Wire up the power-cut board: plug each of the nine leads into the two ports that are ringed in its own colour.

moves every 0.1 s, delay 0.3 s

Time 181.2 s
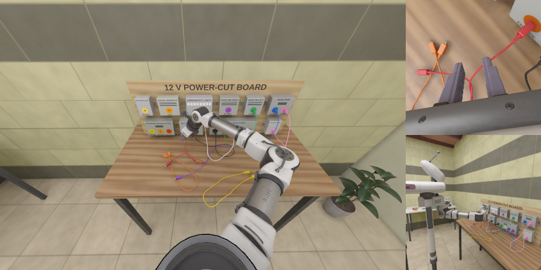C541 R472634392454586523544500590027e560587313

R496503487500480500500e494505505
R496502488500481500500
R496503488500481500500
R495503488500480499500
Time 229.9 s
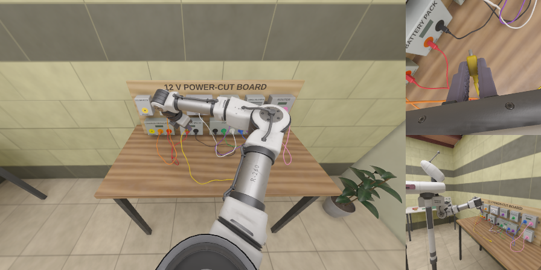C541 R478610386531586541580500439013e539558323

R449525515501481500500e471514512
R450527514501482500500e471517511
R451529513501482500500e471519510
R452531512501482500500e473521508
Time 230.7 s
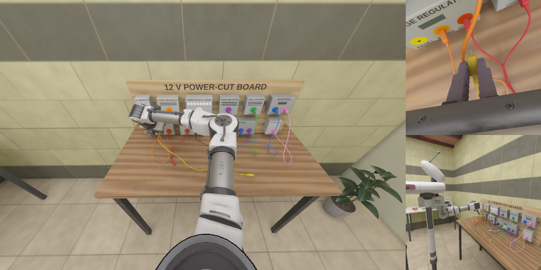C541 R436630399507585552599500488013e514572333

R469525523
R480516524
R492508520
R498503514
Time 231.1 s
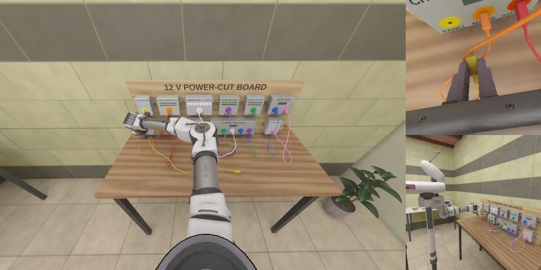C541 R418642406500585552600500501013e496581334

R501501508
hold
hold
hold
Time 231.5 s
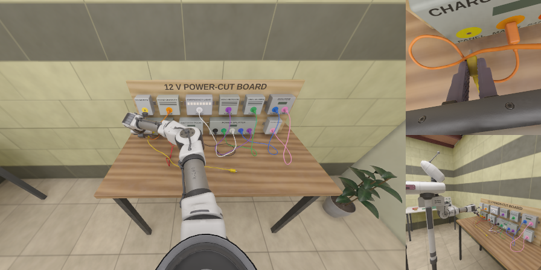C541 R415645413499585552600500501013e490583333

hold
hold
R499500495
R499500488
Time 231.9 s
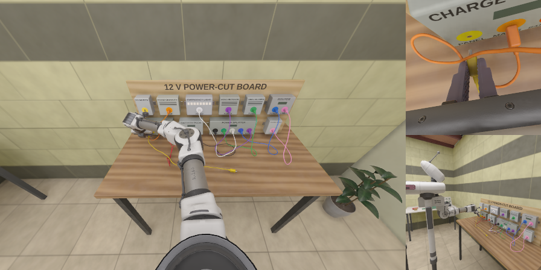C541 R415645413499585553600500501013e490583333

R498500480500503500500
R498501474500507500500e504493501
R496502472500511500500
R494502473500515500500
R490501476499517500500
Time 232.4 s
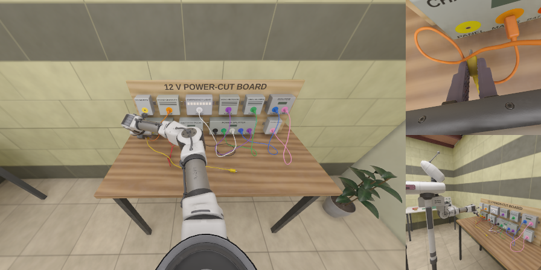C541 R414645407501585553600500498013e492582333

R487501479499518500500
R484501481500518500500
R481502482500517500500
R476502483500513500500
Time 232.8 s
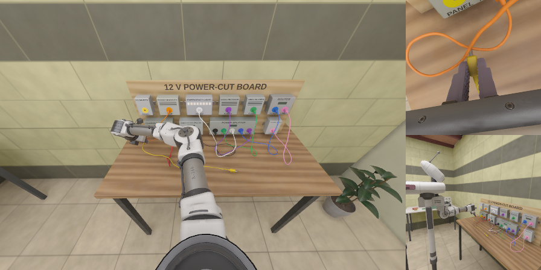C541 R411646397512585551597500477013e486582332

R472501485500509500500
R470500486e465500487
R471500487
R475501489500500500500
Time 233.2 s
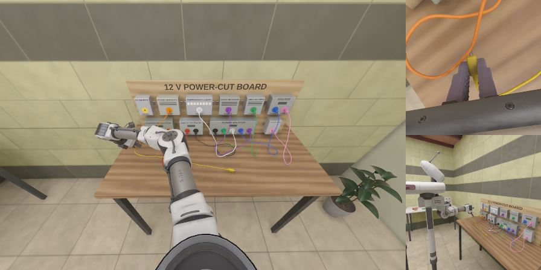C541 R403646390522585548590501457013e471585328

R480502491
R486500494
R491499496
hold
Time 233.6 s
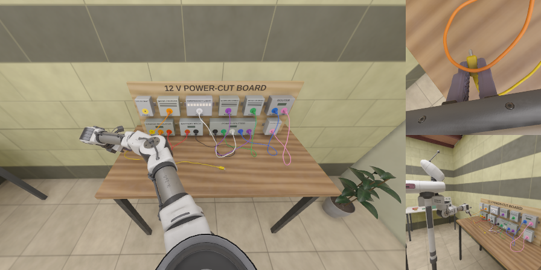C541 R392648385524585547589500454013e460586323

R499500500
hold
hold
hold
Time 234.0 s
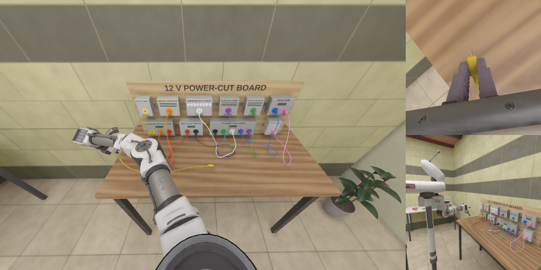C541 R388648383524585547589500454013e457587322

hold
hold
R504500506
R508499512500498500500
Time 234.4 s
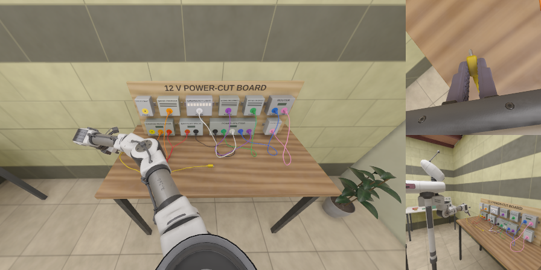C541 R388648383524585547589500454013e457587322

R514499521500494500500
R517498527500489500500
R519498530500485500500
R520498530500482500500
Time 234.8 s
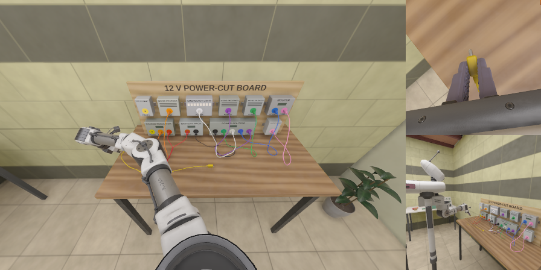C541 R390648387523585548590500456013e460587323

R521498529500481500500e534496514
R522498528501482500500e537495511
R525498526501483500500e535497511
R528499524500486501500e536499509
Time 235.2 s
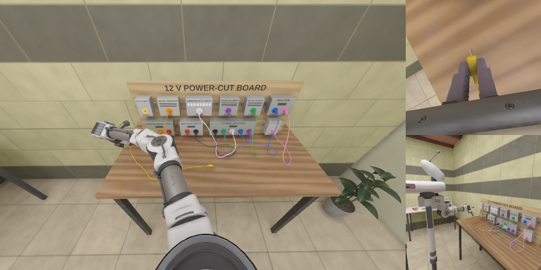C541 R399647399512585551597500477013e473586329

R527501520499491500500
R522499516500496500500
R514500510
R509500506
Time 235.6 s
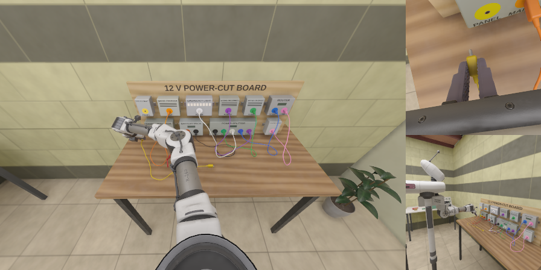C541 R409647409500585553600500500013e487585332

R504500503
hold
hold
R500500500
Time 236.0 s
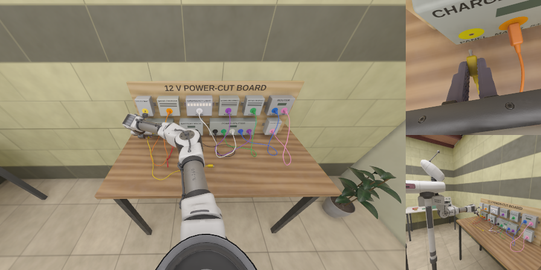C541 R415647413499585553600500501013e490586333

R501500501
R502500506
R503500510499500500500
R502500511
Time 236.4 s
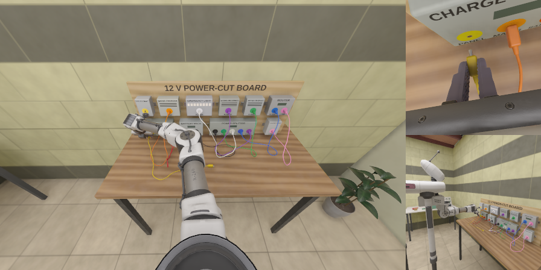C541 R415647414499585553600500501013e490586333

R501500509
R500500508
R499500508
R500500509
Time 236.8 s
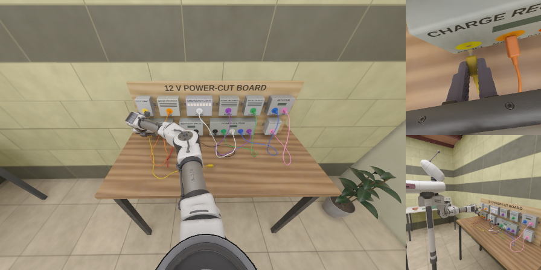C541 R416647418499585552600500501013e487587332

R501500510
R501500510
R500500509
hold
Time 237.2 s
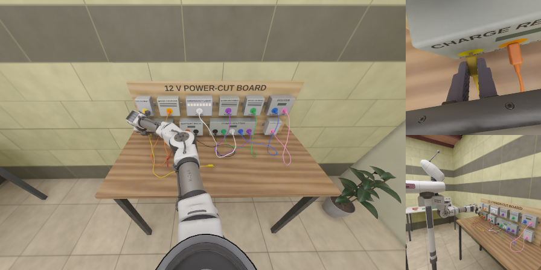C541 R415647420499586551600500501013e484587332

hold
R501500504
R501500502503499500514
R500499501502500500500
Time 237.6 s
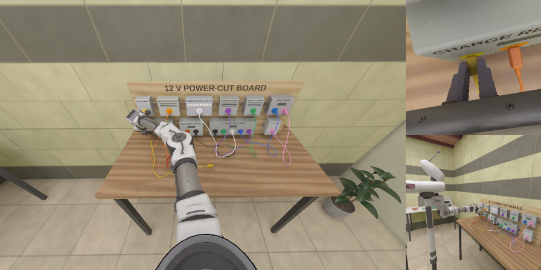C541 R415647421500586550600500501013e483587332

hold
hold
hold
hold
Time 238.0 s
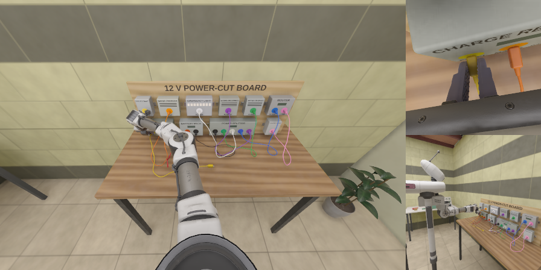C541 R415646421499586551600500502018e484587332

R501499499
R501494494
R501488486e516489503
R502480475500501500500e524482504
R508476467500504500500e529479504
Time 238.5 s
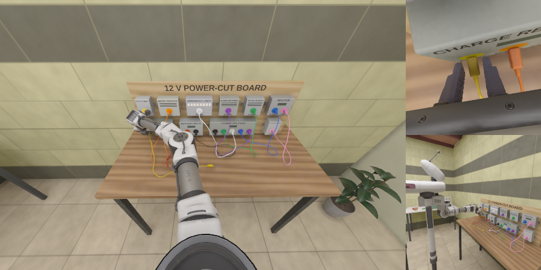C541 R416646420499585552600500502027e485587332

R516477463499510500500
R523482463499515500500
R526489467499518500500
R529493471499520500500
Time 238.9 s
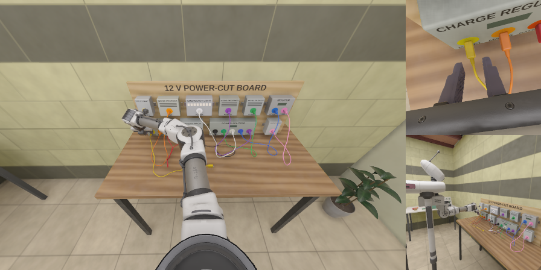C541 R418638409501585553600500498027e497579334

R531496473499520500500e519492499
R532497475499520500500e517492499
R533498477499520500500
R534499479499520500500
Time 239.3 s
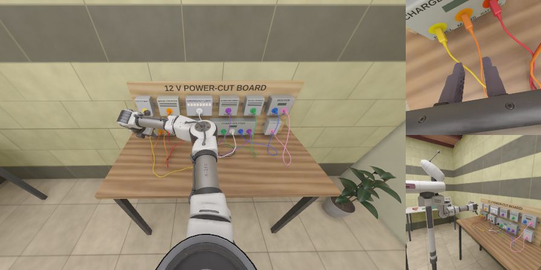C541 R429633396514585550596500472027e506575334

R535501480499520500500
R535502481499519500500e518500498
R536503482499519500500e520500497
R537503484499519500500e519492496
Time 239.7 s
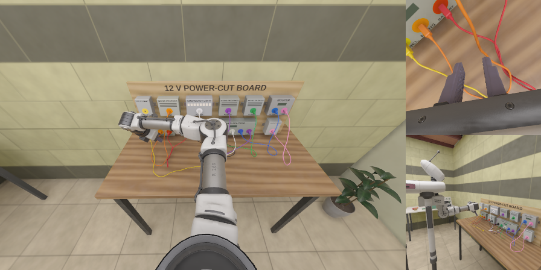C541 R443632387527586544585501447027e514575333

R537504485499520500500e518487495
R537504485499520500500e518483494
R537505486499519500500e519484493
R537507487499519500500e521492493
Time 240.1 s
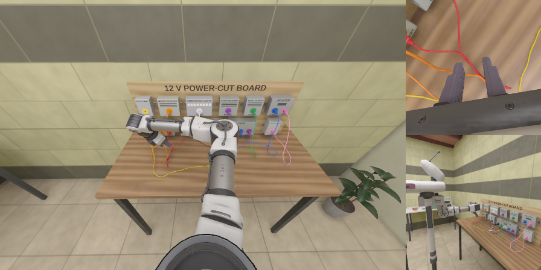C541 R458633379538586535567500426027e522572331

R537508488500519500500e520495493
R537509489500519500500e519490492
R537509489500519500500e520491491
R538509489499519501500e522499491
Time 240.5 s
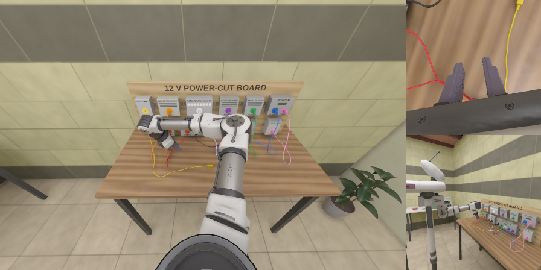C541 R474636374545586522544500410027e531568328

R540511489499519501500e527505489
R542512490499518500500e528507488
R538512491500513500500e525505488
R532511492500508500500e523504488
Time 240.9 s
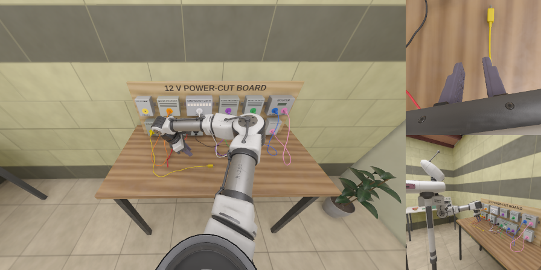C541 R489640369549587509518500402027e540566324

R522507494e516502491
R514505497e510501494
R506502499e504498497
Re501498499
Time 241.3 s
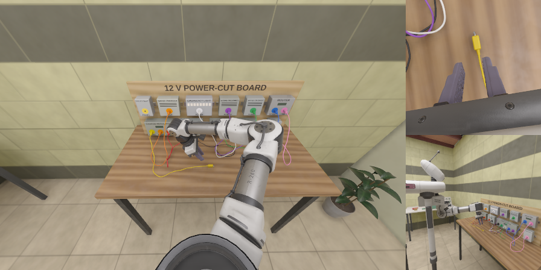C541 R504645365550587500501500400027e550568319

hold
hold
R505507500
R511514499
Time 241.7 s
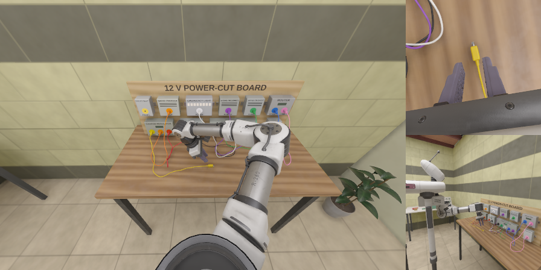C541 R507645365550587500501500400027e551568319

R515521499
R515524499
R509526499
R505523500
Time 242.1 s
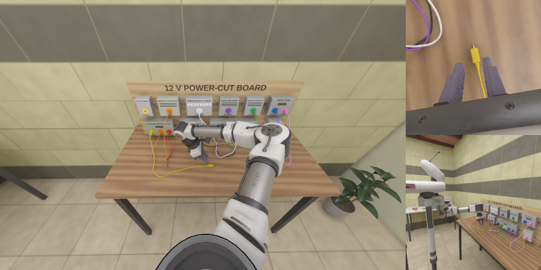C541 R509649364550587500501500400027e553570318

R501517500e498506502
R500511500
hold
hold
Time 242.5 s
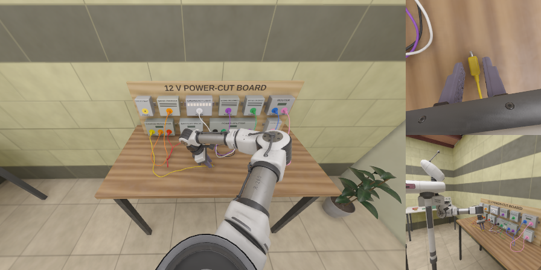C541 R513659364550587500501500400027e554575318

R500500500
R500500500500500500473
hold
hold
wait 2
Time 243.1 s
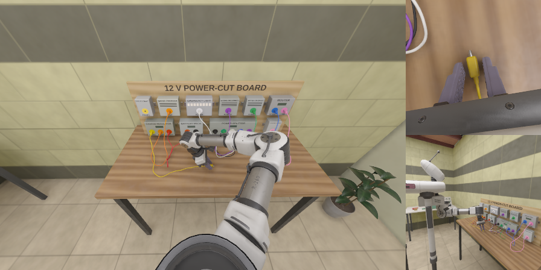C541 R513661364550587500501500400027e553576318

hold
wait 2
R500491500
R499480500500499500500
R491467500501498500500
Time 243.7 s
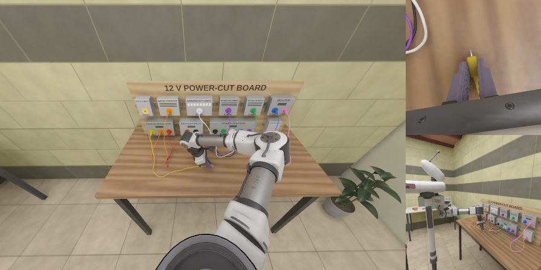C541 R513661364550587500501500400013e553576318

R482460501500495500500e494478501
R471459502500490500500e485477506
R463462502500486499500e481478508
R458466502500483499500e478480509
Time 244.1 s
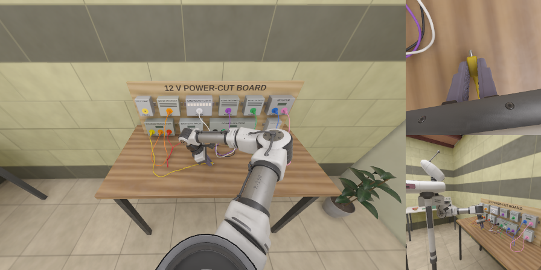C541 R510651364550587502503501400013e553570317

R457468502500481499500e477483509
R457471502500480500500e477485508
R456472502500480500500e477485507
R456473502500480499500e476486507
